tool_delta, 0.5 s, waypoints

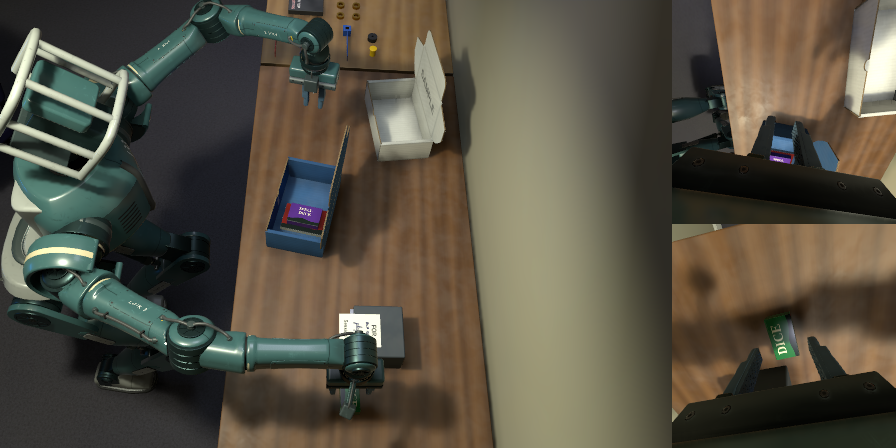R 108 1308 403, 0 100 1, -100 0 -2, 64. L 14 1183 1080, 1 100 0, 98 -1 -20, 25. Base. Camera 1374, 5 85 52, 100 -6 0

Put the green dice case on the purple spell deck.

R501497545500501497500 L500500500 B500500500
